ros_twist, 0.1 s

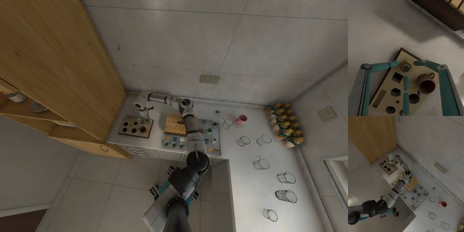R 621 -266 67, -1 1 -100, -59 80 1, 52, tips 0 -32 199, 28 16 200, -28 16 200. Base. Head -46 59. Camera 53 -58 1072, 36 -37 -86, -72 -70 0

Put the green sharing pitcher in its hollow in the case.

twist: {linear: {x: -0.003, y: 0.004, z: 0.086}, angular: {x: 0.00, y: 0.00, z: 0.00}}
gripper: {position: 0.052}
thumb: {thumb_x: 0.000, thumb_y: 0.000, thumb_z: 0.000}
index: {index_x: 0.000, index_y: 0.000, index_z: 0.000}
middle: {middle_x: 0.000, middle_y: 0.000, middle_z: 0.000}
cmd_vel: {linear: {x: 0.000, y: 0.000}, angular: {z: 0.00}}
head: {pan: 0.00, tilt: 0.00}
